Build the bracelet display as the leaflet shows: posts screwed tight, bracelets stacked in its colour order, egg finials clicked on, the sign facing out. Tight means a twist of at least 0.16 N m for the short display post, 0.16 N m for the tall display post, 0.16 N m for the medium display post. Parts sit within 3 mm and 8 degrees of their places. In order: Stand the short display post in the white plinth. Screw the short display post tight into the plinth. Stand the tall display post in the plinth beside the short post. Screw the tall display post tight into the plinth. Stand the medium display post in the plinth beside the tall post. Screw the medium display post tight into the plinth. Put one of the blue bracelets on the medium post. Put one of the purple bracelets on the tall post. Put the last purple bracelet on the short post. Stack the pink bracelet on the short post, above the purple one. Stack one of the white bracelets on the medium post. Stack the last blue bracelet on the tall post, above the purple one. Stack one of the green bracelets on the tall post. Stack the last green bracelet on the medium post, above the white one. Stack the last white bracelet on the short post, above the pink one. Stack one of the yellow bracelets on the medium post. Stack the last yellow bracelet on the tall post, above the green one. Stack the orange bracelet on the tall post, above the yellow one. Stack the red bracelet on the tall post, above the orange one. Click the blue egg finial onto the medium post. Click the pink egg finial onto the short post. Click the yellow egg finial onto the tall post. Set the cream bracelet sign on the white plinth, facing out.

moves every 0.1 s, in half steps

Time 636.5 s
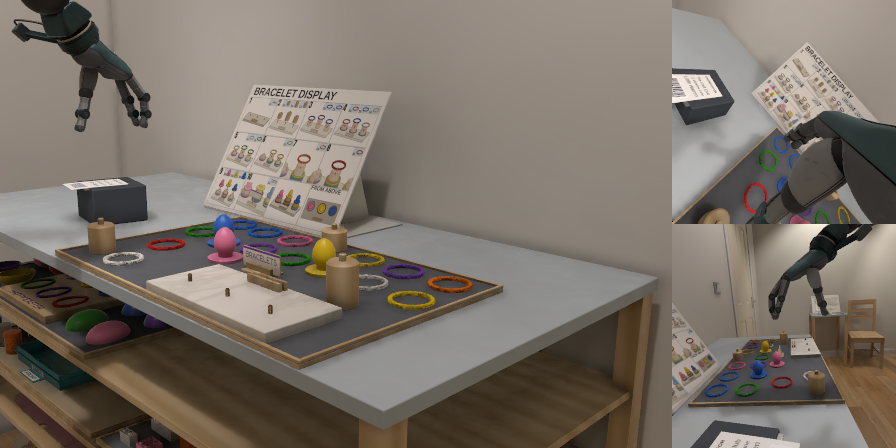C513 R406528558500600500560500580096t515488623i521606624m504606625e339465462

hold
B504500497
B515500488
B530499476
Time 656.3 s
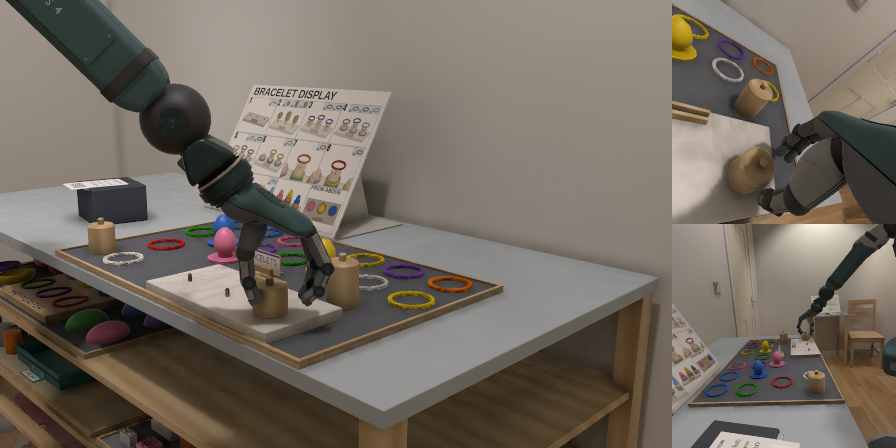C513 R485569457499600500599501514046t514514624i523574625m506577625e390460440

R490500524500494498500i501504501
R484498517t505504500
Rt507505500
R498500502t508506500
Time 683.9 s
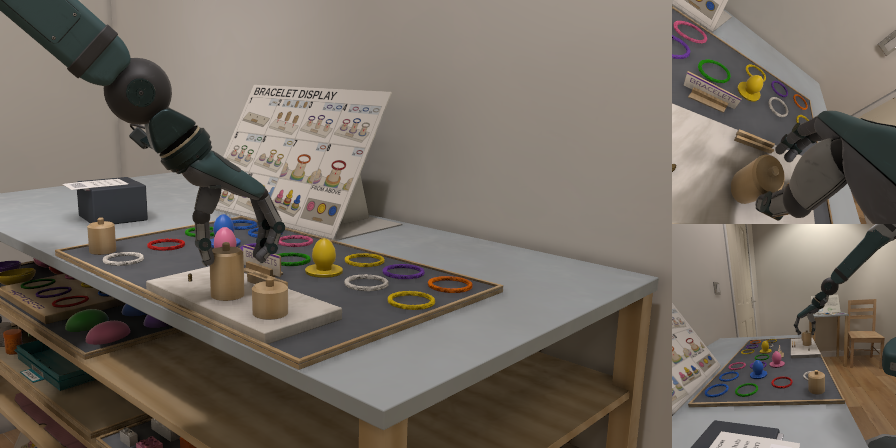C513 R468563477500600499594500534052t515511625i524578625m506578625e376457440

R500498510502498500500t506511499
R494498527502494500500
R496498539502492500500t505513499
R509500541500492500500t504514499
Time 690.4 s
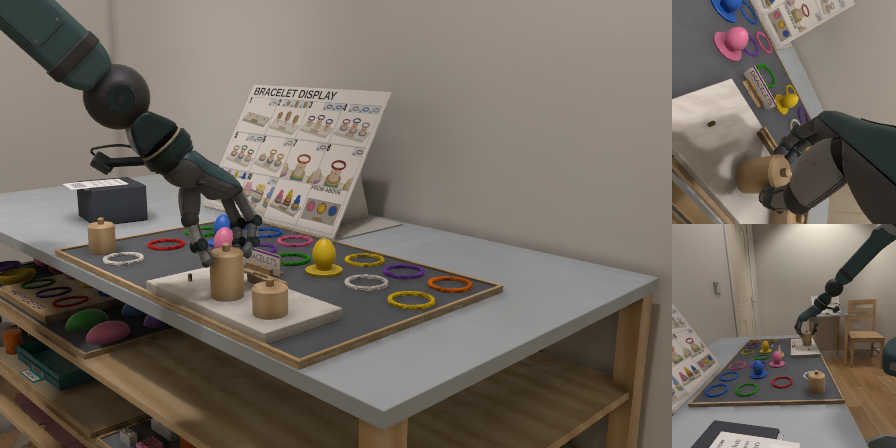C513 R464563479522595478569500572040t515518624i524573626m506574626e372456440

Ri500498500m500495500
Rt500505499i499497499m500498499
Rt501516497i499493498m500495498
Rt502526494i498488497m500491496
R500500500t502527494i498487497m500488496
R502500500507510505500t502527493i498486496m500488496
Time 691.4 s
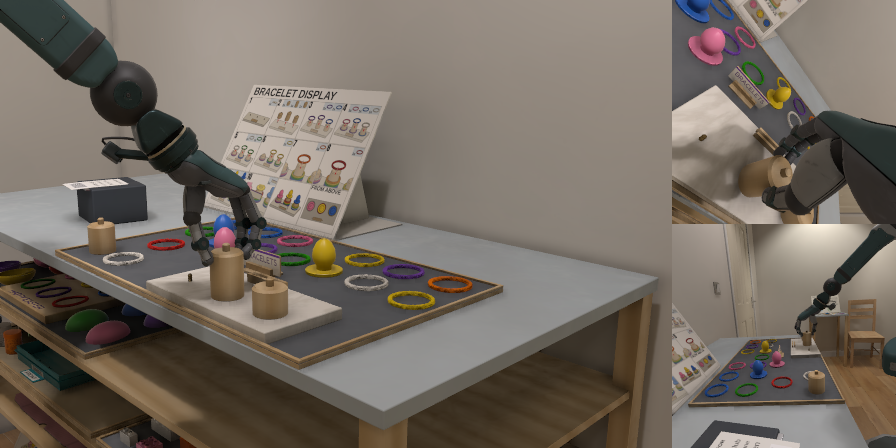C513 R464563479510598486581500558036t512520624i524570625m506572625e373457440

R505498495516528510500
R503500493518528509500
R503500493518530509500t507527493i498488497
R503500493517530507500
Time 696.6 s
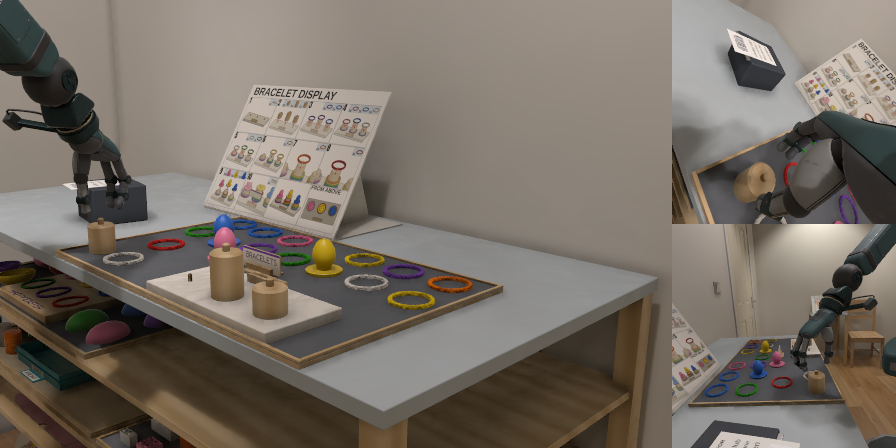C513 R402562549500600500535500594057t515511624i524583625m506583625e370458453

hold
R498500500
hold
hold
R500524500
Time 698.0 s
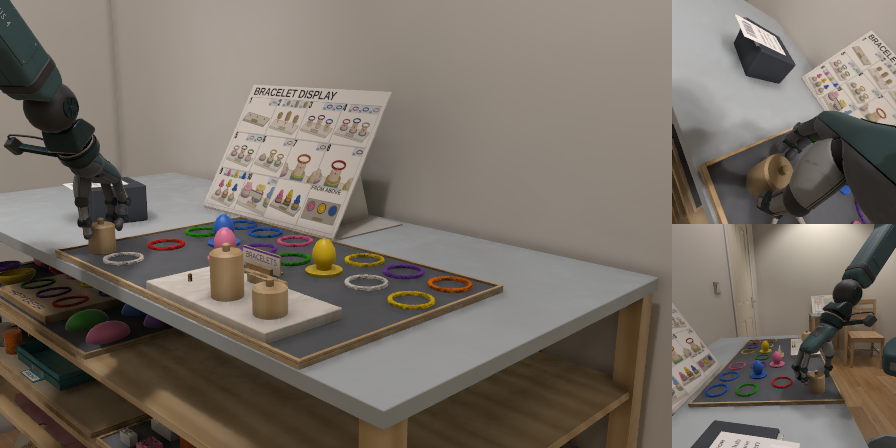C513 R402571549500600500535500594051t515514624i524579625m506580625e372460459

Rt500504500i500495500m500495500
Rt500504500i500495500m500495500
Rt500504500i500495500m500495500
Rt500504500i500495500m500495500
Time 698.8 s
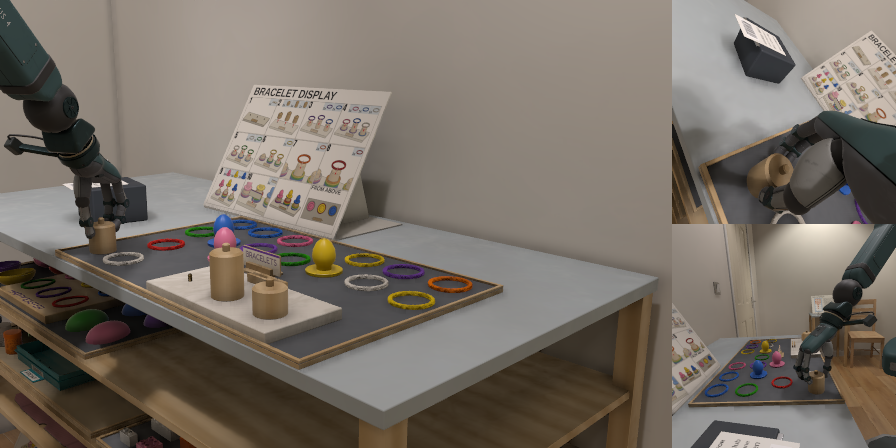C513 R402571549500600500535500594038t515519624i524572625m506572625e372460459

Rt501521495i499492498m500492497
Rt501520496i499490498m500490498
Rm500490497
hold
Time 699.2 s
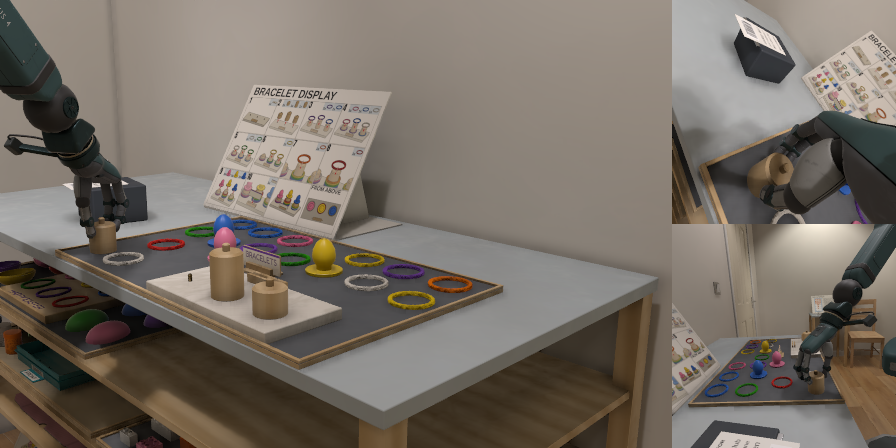C513 R402571549500600500535500594037t515520624i524572625m507572625e372460459

hold
R512482488500504500500
R528468471500508500500
R547466450500516500500
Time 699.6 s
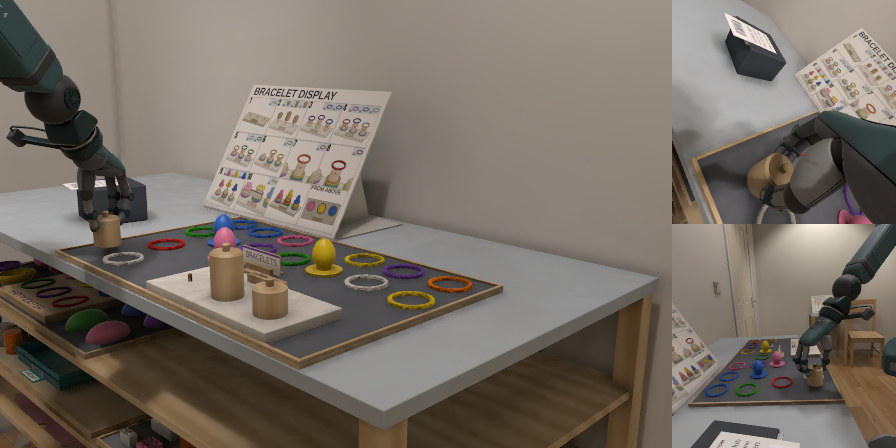C513 R406567545500600500539500592037t515520624i524571625m507572625e371458455

R565472437500520500500
R574476430500524500500
R577478425498526500500
R579480423498526500500
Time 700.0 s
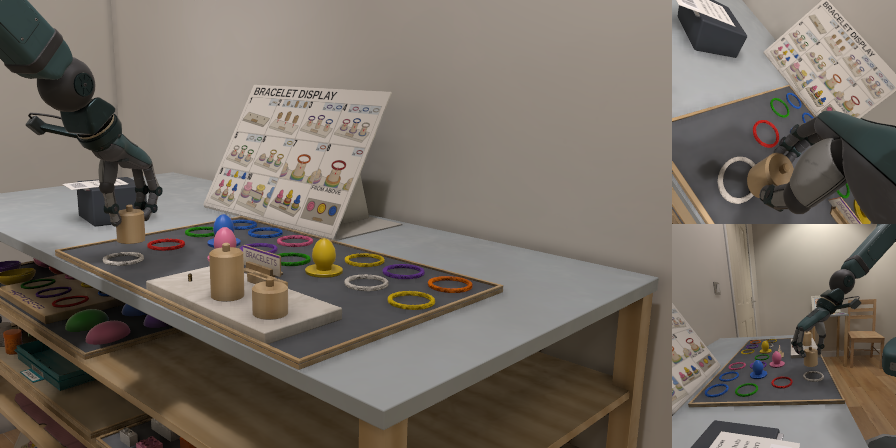C513 R421562530499600500556500583037t515520624i524571625m507572625e370457446

R581484422500526498500
R580488420500528498500
R580488420498528500500
R582490420498528500500
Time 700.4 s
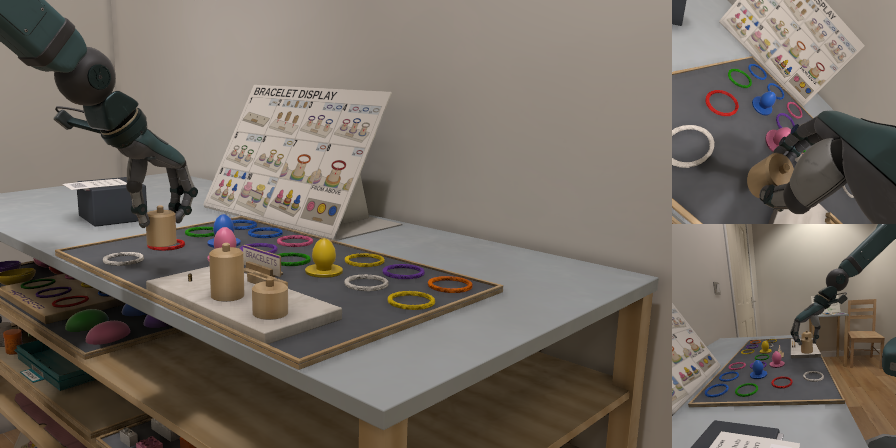C513 R437559515499600500571500570037t515520624i524571625m507572625e368456441

R582492420500528498500
R577498425500526498500
R566504433498522498500
R551510449498516500500
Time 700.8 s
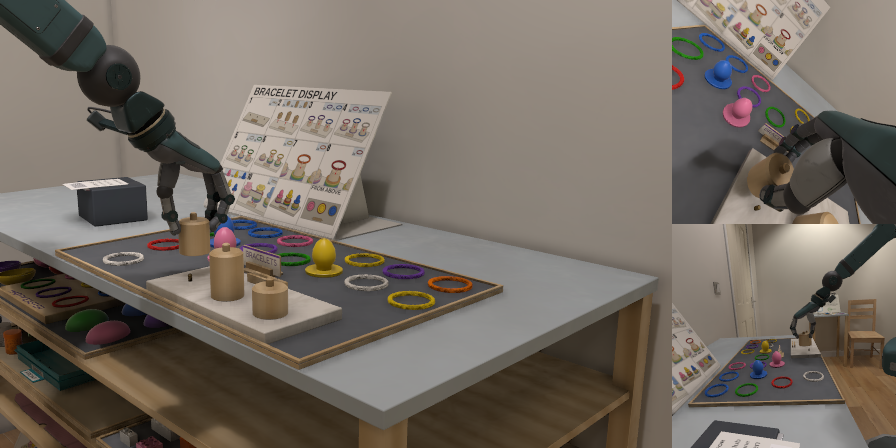C513 R451559501500600500583500556037t515520624i524571625m507572625e369456440

R533512464500510500500
R519510481500506498500
R509504491
hold
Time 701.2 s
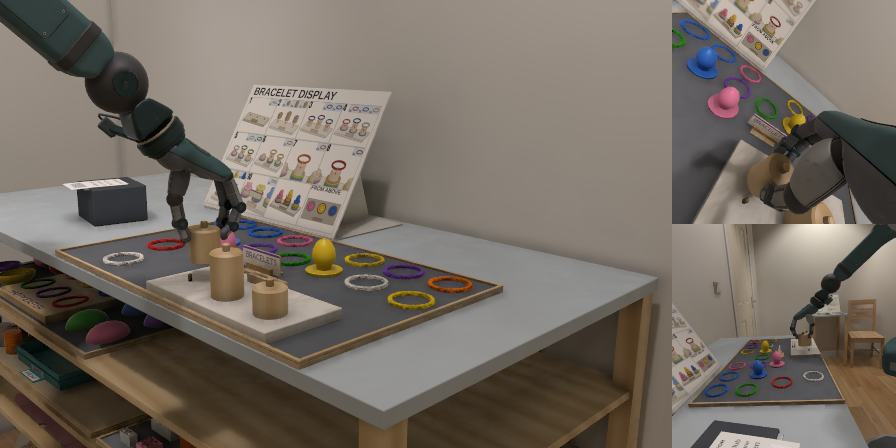C513 R454561498500600500585500553037t515520624i524571625m507572625e371456441

hold
hold
hold
R480504487
R464510477
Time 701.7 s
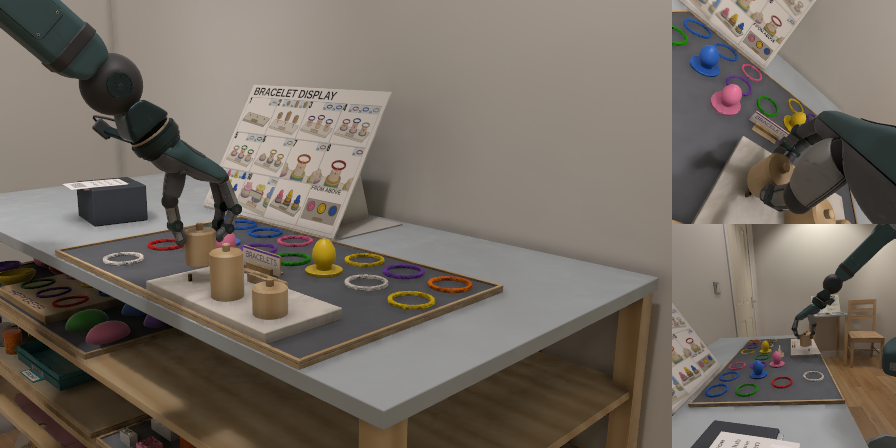C513 R452561496500600500585500553037t515520624i524571625m507572625e370456440

R473512482
R491512493
R500514500
R500514500
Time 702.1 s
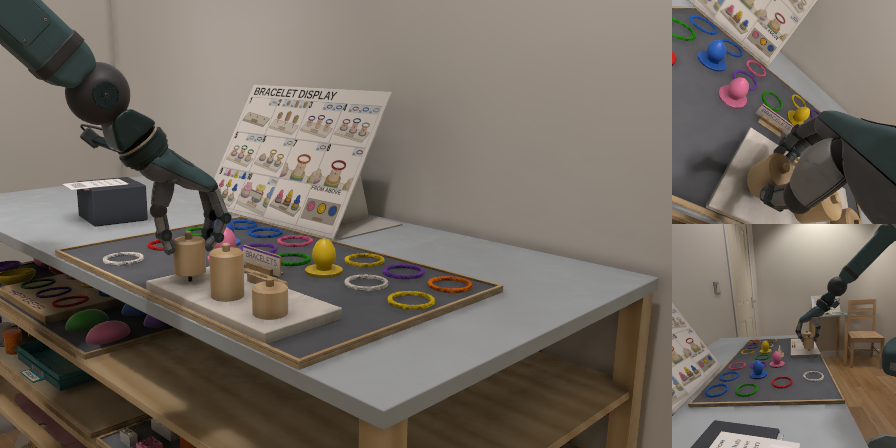C513 R449564495500600500585500553037t515520624i524571625m507572625e369456439

R500514500
R500514500500502502500
R500508498507512505500
R502502498513522506500
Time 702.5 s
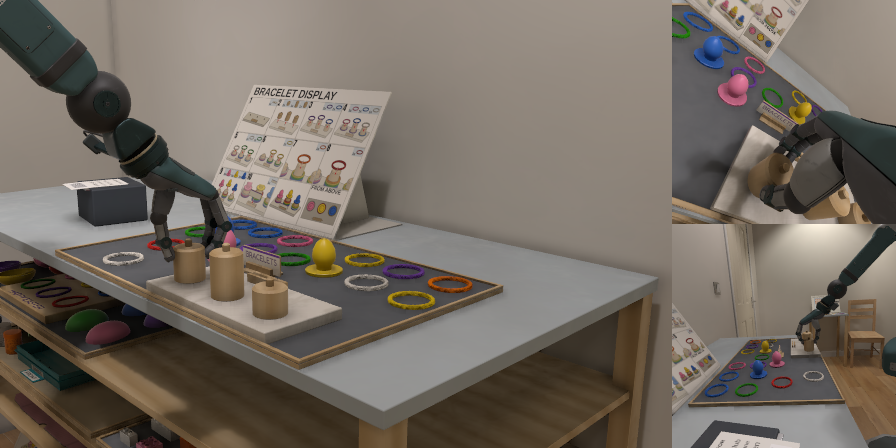C513 R449566495498600504588500548037t515520624i524571625m507572625e370456440

R501502496517526507500
R501502496517528507500t503520496
R501502496519528507500
R501502494519528507500
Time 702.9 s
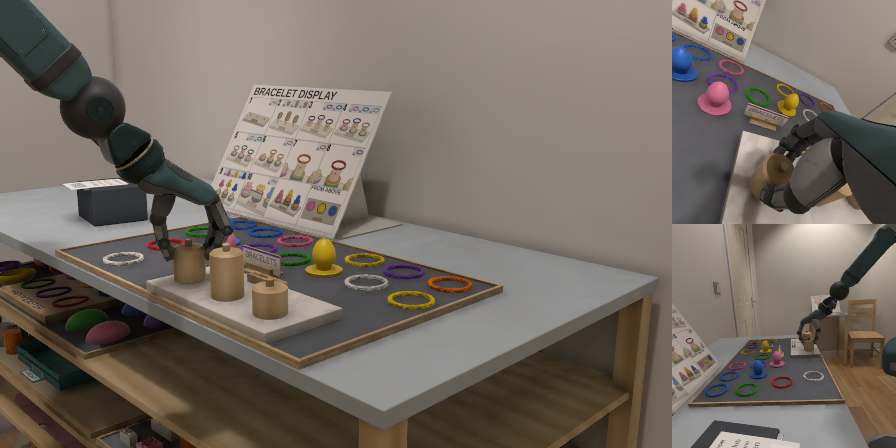C513 R449567494495598518596500529037t516520624i524571625m507571624e370456440

R501502494519528505500
R499502496521528505500
R499502496523526502500
R499502496521524503500
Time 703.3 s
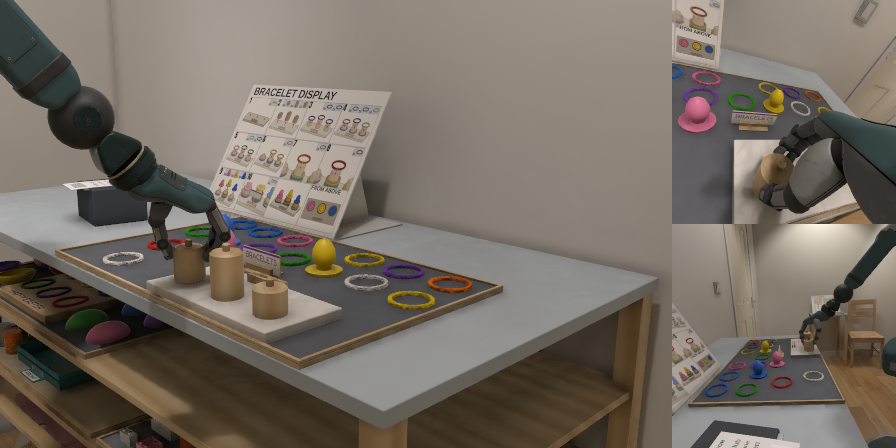C513 R449567494497594534600500509037t516520624i524571625m507571624e369456439

R499500496512514502500
R500500498
R500500500502502500500
Rt501520495i498490498m499492499
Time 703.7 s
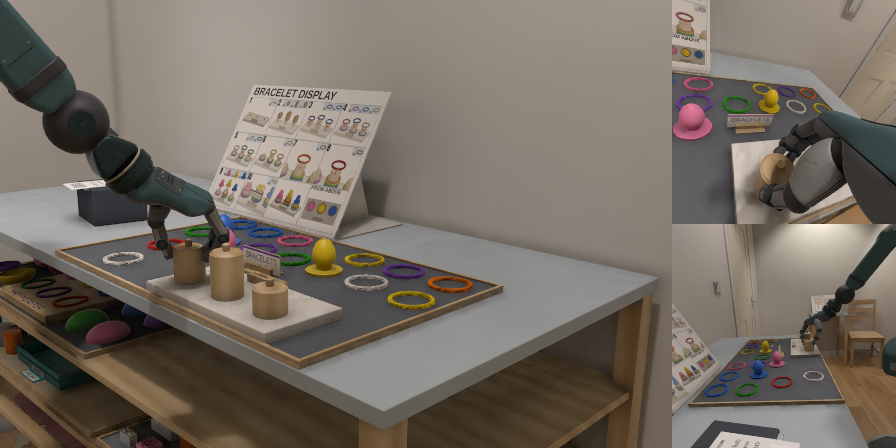C513 R449567494498592538600500505037t516519625i524571625m507571624e368456439

hold
Rt500516497i499492498m500494499
Rt500505499i500497499m501498499
Rt500499500i500501500m501501499
Rt500497500i500503500m500503500
Rt500495500i500505500m500505500
Rt499496500i500506500m500506501
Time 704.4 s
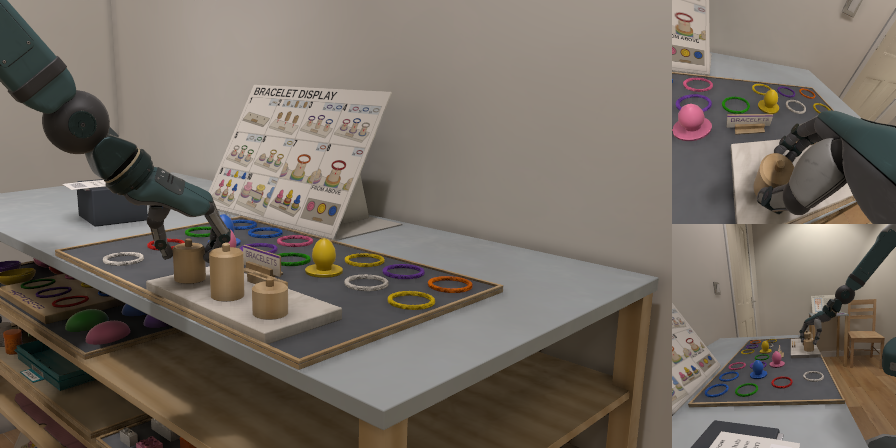C513 R449567494498592538600500505043t516516625i525574625m506574624e368456439

Rt499498500i499504500m500504501
Rt499501500
R500500500498498500500
R500500502490488500500
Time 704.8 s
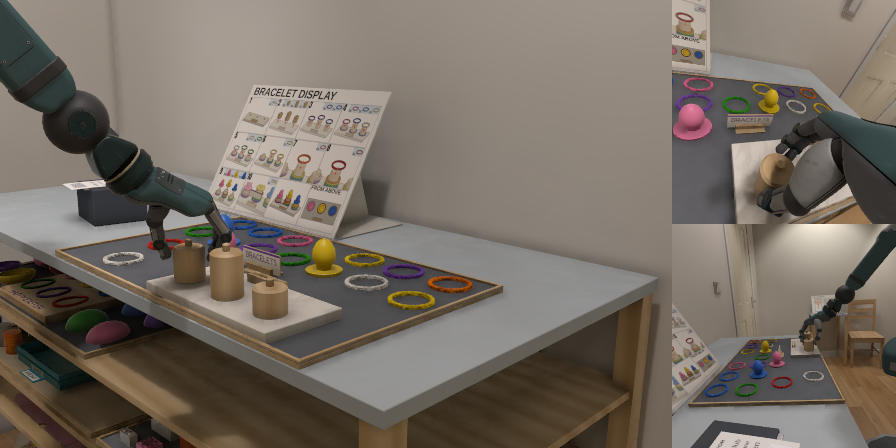C513 R449567494498593538600500505048t515515625i524578625m507578625e369456439

R503498506482480499500
R503498506479476497500
R501498504479474495500
R501496504479472495500
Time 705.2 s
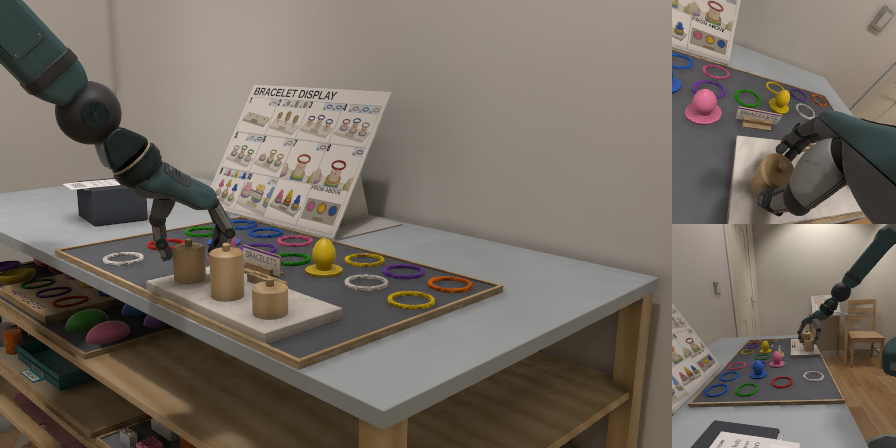C513 R450567494495597523597500522048t515515625i524578625m506578625e370456440

R501496506479472495500
R499498506481472493500
R497500505483472493500
R497500505483472493500
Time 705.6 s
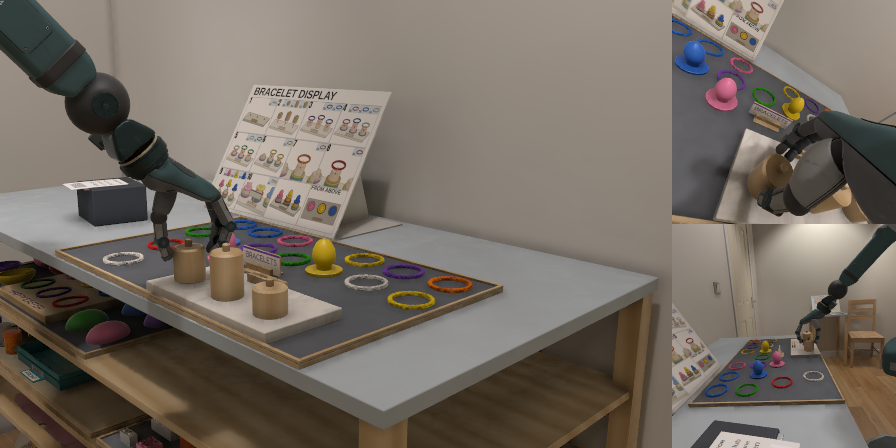C513 R450566495496600508591500543048t515515625i524578625m506578625e370456440

R499498506485474492500
R504498515491482493500
R506500527498490498500
R508500537500492500500
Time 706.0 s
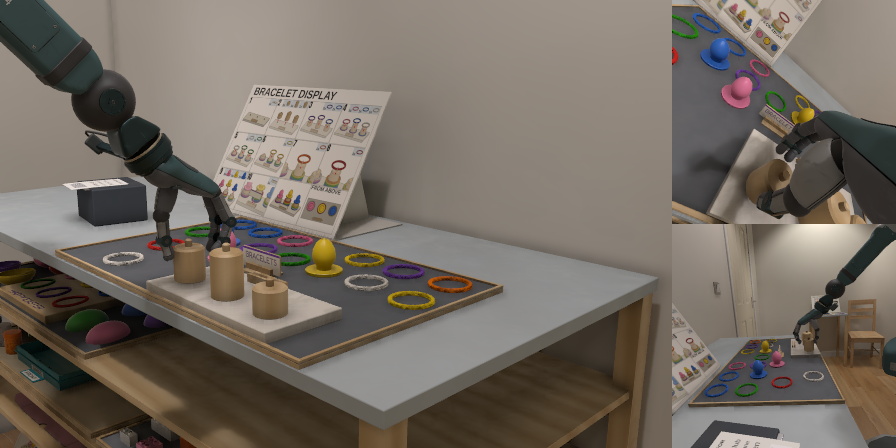C513 R450566497500600500583500555052t514511625i524578625m506578625e372456442

R504500538500492500500t501505500
R481500523502494500500t501509500
R458498503502494500500t500511499
R446498478t499507499
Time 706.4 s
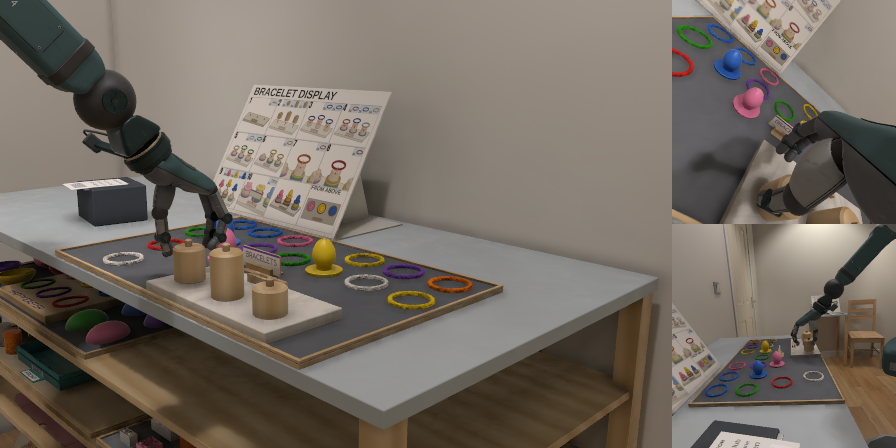C513 R447566501500600500580500559047t516516624i524578625m506578625e371456442

R454500465500500500500t499501500
R491500471500506502500t499498500
R525500480500510502500
R539502467500514502500t500498500m498493499
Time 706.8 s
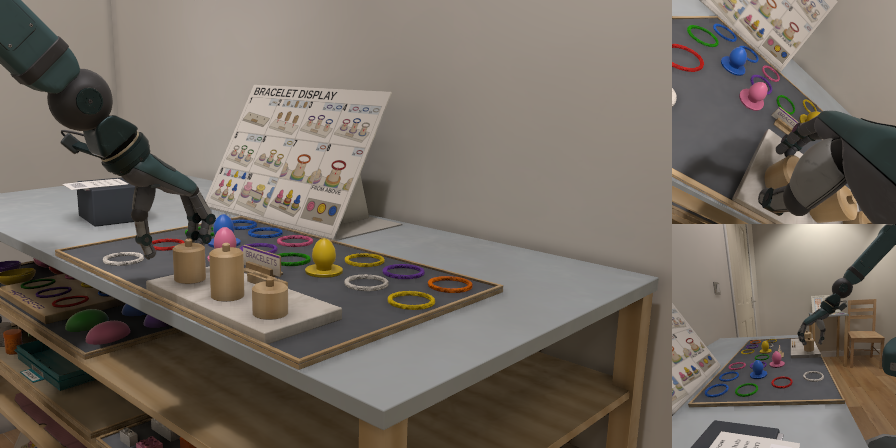C513 R444566497500600500582500557050t515516624i524578625m508584626e367456438

R535502450500516500500m498492499
R516500445500516500500m498490498
R502500447500512500500i499494500m499492498
R513502470498508500500i499490499
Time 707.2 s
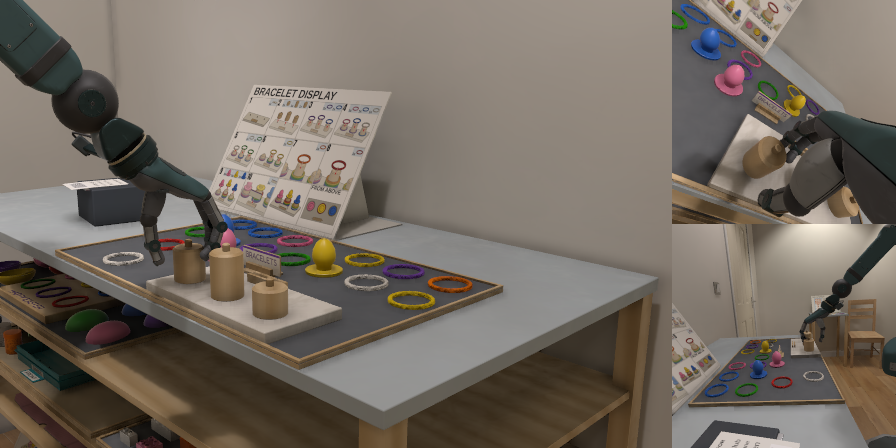C513 R448566487501600501588499548051t515515624i524588626m506575624e366456437

R534502497i499487499m500502500
R549502527i500490499m500503501
R545500543500496500500i500499500
R514500536500492500500i500502501m500502501
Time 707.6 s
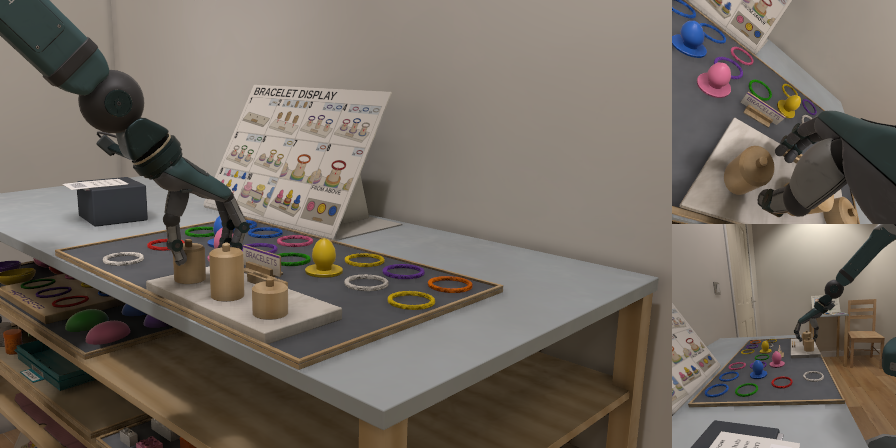C513 R456566491500600500588500548046t515515624i524574625m506577625e374457442

R479500524500492500500i500504501
R468498525502490500500t505503500
R473498535502490500500t507504501
R488500540500490500500t509507501
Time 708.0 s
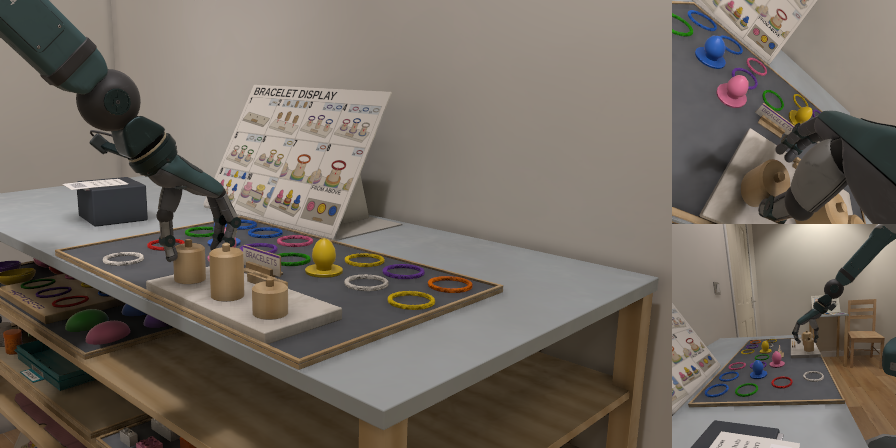C513 R451566497500600500584500554055t511508624i524578626m506578625e372457442

R498500541500492500500t507510500
R482500525502492500500t505513500
R456498503502494500500t501512499
R444498479t498505500
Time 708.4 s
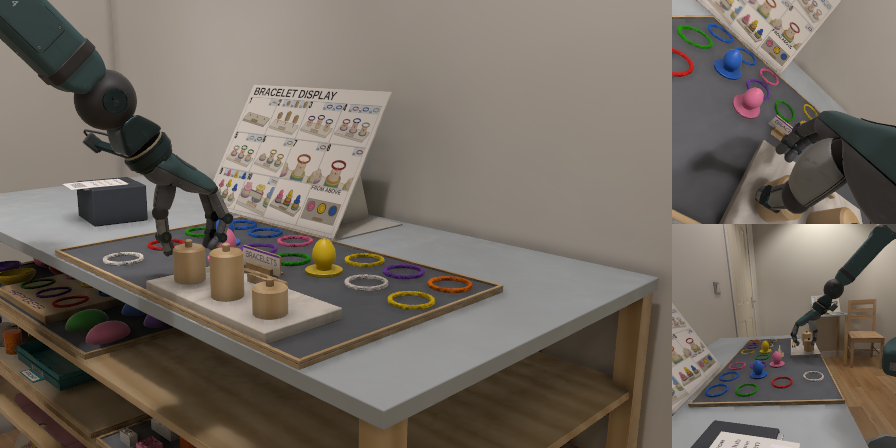C513 R447566502500600500581500559045t519519624i524578626m506578625e371456442

R454500465500500500500t496498500
R491500471500506500500t496496500
R525502480500510502500t498496500
R539502467498514502500m499493499
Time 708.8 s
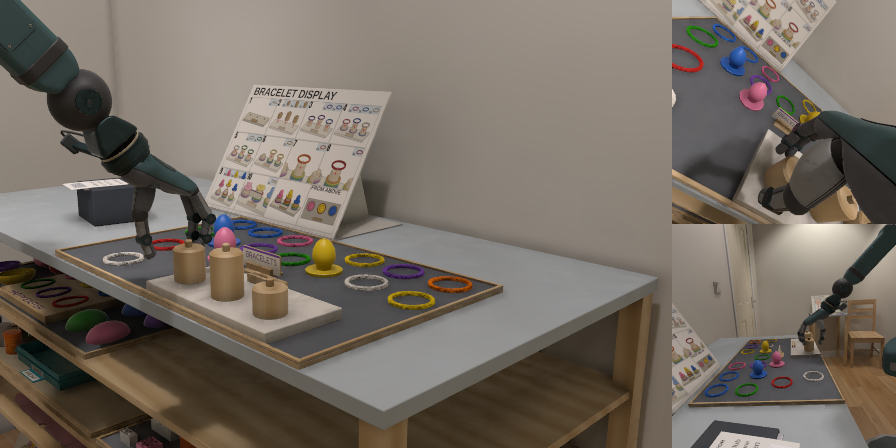C513 R443566497500600500582500557050t515516624i524578626m508585626e367456439

R535500450498516500500m498491499
R516500445500514500500m499490498
R502502447500512500500i499494499m499491498
R513502470500508500500i499489499m500497499
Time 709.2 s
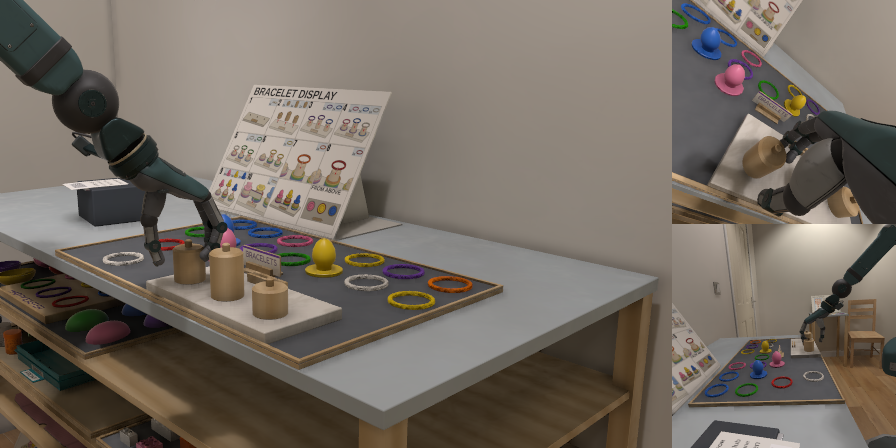C513 R448566487500600500588500548051t515515624i524588626m506575624e366456437

R534500497498504500500i499486499m500502500
R549500527498498500500i500490499m500504501
R545500543500494500500i500499500
R512500537500494500500i500503501
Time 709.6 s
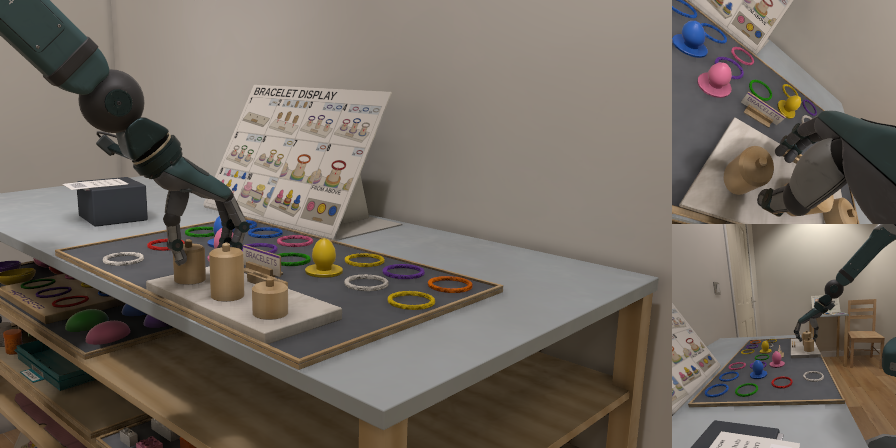C513 R456566491500600500587500549046t515515624i524574624m506578625e374457442

R479500524500492500500i500504501
R468498525502490498500t505503500
R473500535502490500500t507504500
R490500540500492500500t508507500
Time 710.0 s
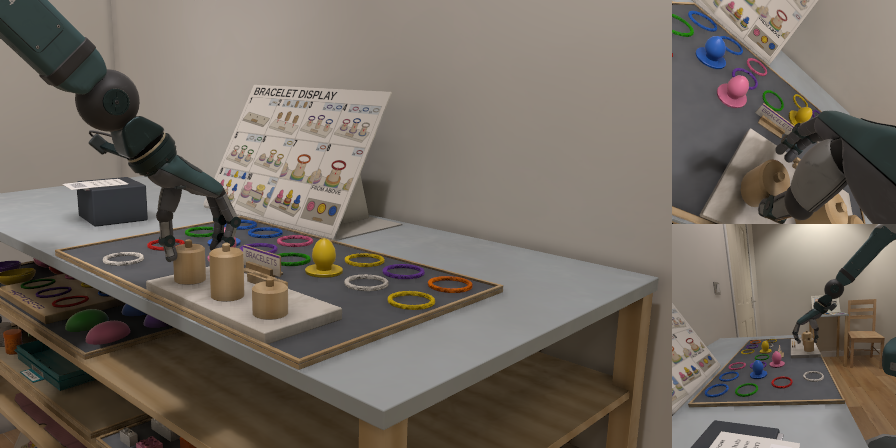C513 R451566497500600500584500555054t512509624i524578625m506578625e372457442

R498500541500492500500t507510500
R482500525500492500500t504512500
R456498505502494500500t501512500
R444498479t498504500
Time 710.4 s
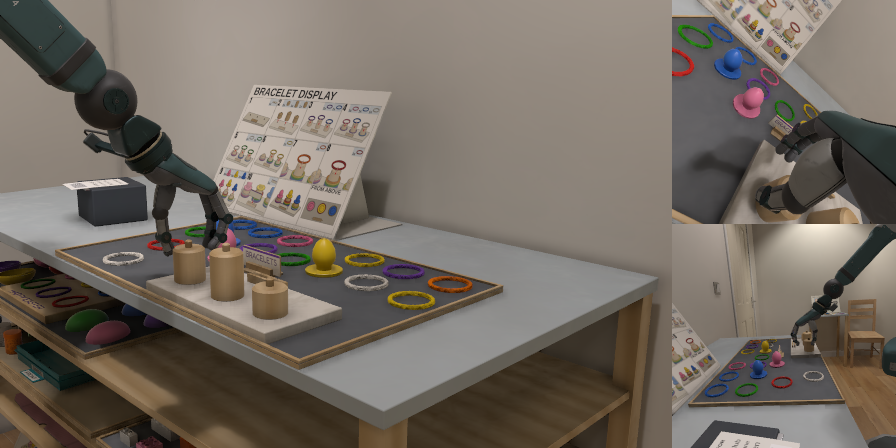C513 R447566502500600500580500559045t519518624i524578625m506578625e371456442

R454500465500500500500t497498500
R491500471500506500500t497496500
R525502478500510502500t498497500
R539502467498514502500m499493499
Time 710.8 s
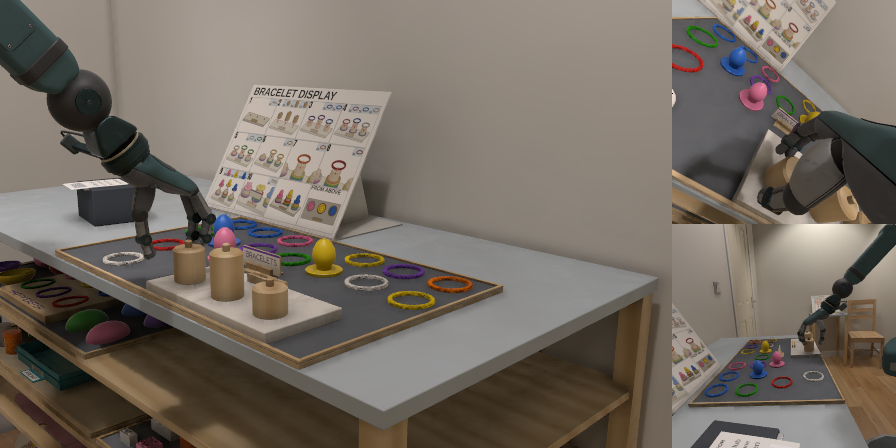C513 R444566497501600500582499557050t516516624i524578625m508584626e367456438

R535502450498516502500t499499500m498492499
R513500443500514500500m499491499
R500500447500512500500m499492499
R513502470498508500500i499489500m500496499
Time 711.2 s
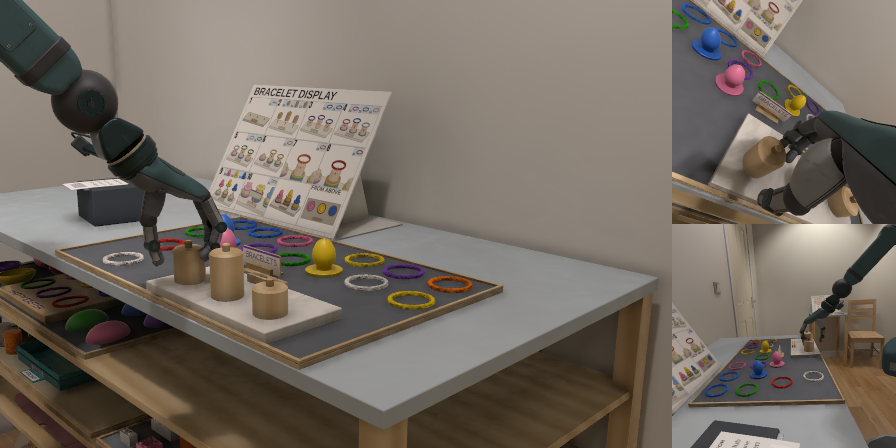C513 R448566487500600501588500548052t515516624i524589625m506576625e366456437

R536502496498504500500i499486499m500501500
R549500529500498500500i499489499m500503500
R545500543500494500500i500498500
R514500536500492500500i500503501
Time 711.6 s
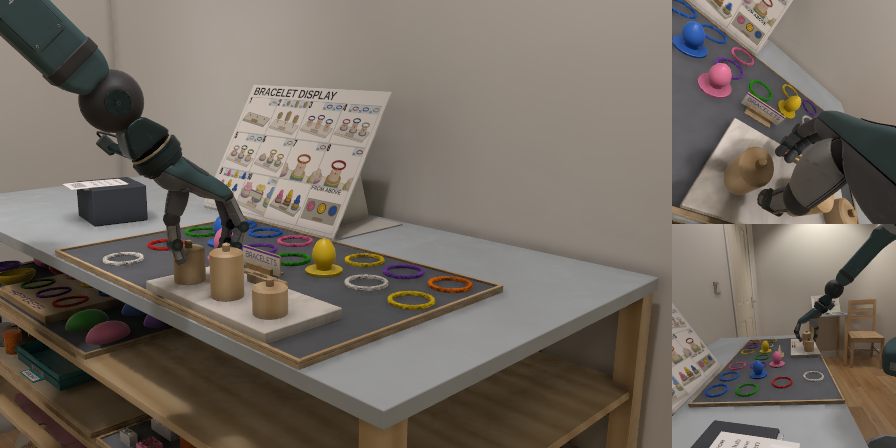C513 R456566491500600500587500549046t515515624i523574625m506577625e374457442

R481500519500494500500
R477498510502496500500t505503500m500501500
Rt507503500
Rt508505500
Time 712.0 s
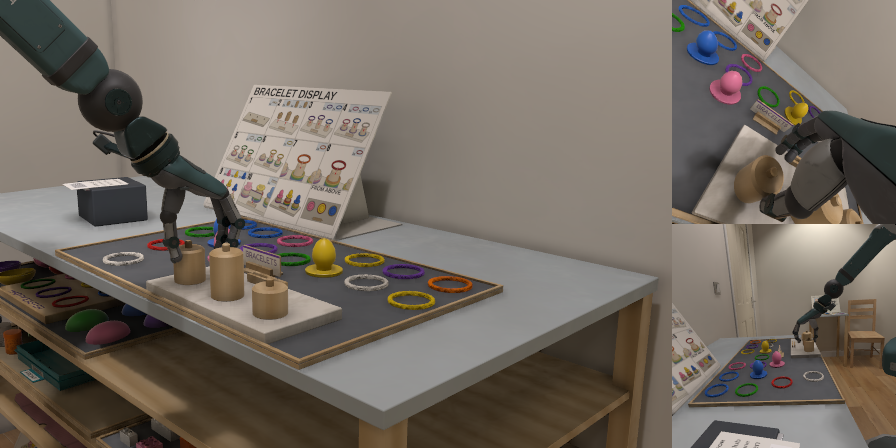C513 R453566494500600500586500552052t511511624i523578626m506578625e373457442

Rt508506500
Rt508507500
Rt507509500
R502500500t507510500
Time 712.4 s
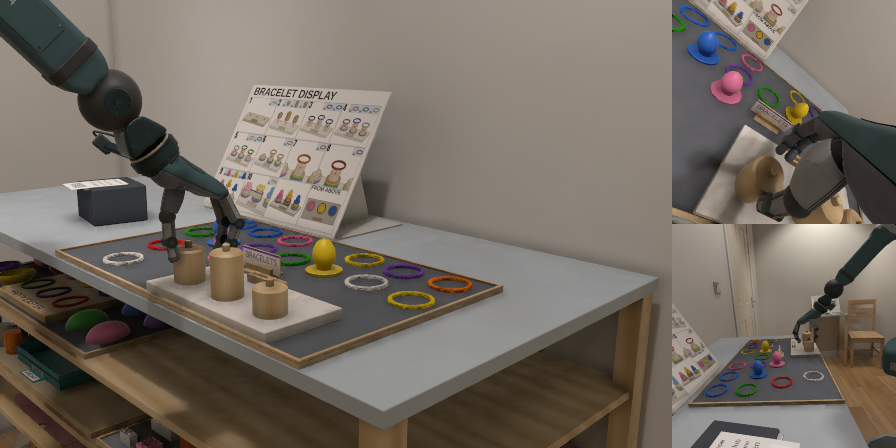C513 R453566494500600500586500552053t514510624i523578626m506578625e373457442

Rt507511500
R496500513500498500500t507511500
R486500529500492500500t507512499
R490500538500490500500t507514499
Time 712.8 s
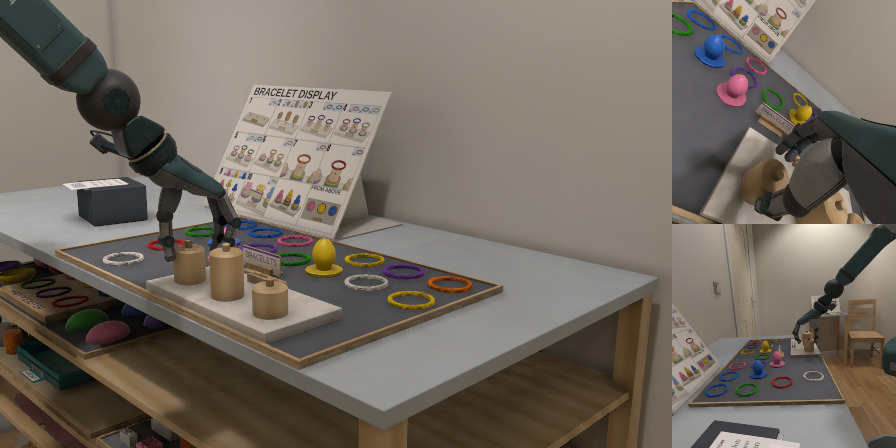C513 R451566496499600499584501554053t517510625i523578626m506578625e372457442

R501500542502492500500t504515499
R491498530502492500500t500514499
R463498510502492500500t497511499
R445500484t495502499
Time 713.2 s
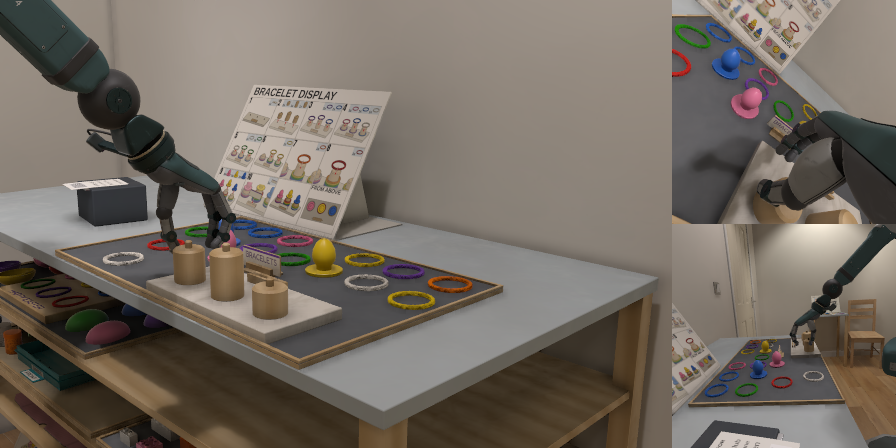C513 R448566502500600500581500559039t521524624i523578626m506578625e372456442

R446500466500500500500t495493500
R479500467500504500500t496491501
R519500479500508500500
R538502472500512502500m499494500
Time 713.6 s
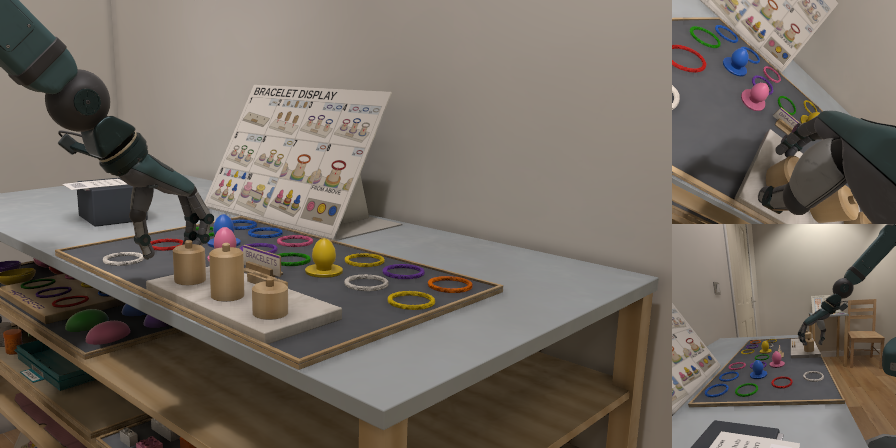C513 R443566497501600500582499558049t516517624i523578626m508584626e367456438

R537500454500516502500t499498500m498492500
R520500446500516500500m498491500
R503502443500514500500m499491499
R510500460498510500500i499491499m500494498
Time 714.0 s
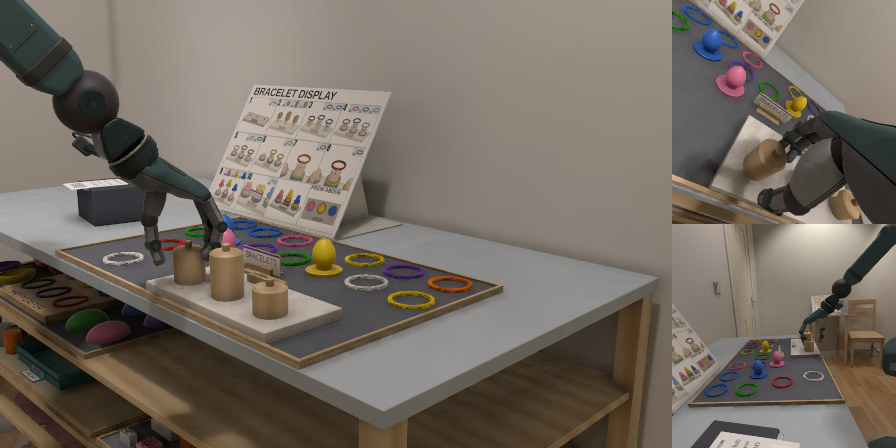C513 R448566488500600501587499549052t515516624i524588626m506576626e366456437

R528500487i499487499m500500499
R546502521498500500500i500489499m500503500
R551502542500496500500i500497500
R524500539500494500500i500501501
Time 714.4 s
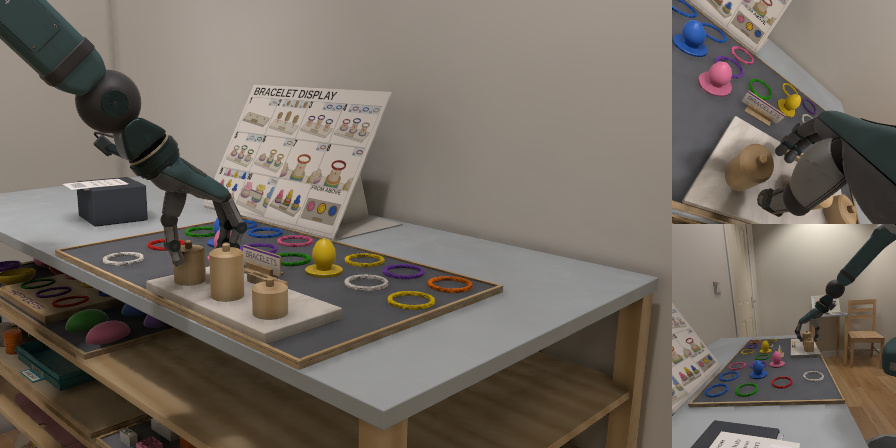C513 R456566491500600500588500548046t515515624i523575625m506577625e373457441

R486498525500492500500i500503500
R469498523500490498500
R471498533502490498500t507503500
R484500541502490500500t508506500i500501500
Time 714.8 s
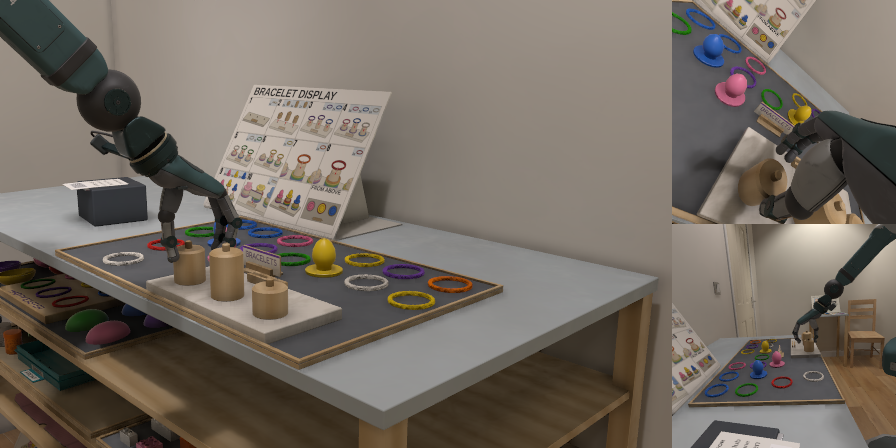C513 R451566496500600500584500554054t510509624i523578625m506578625e372457442

R499500543500492500500t508509500
R489500530500492500500t505512500
R463498512500494500500t502513499
R445498484502496500500t499509499
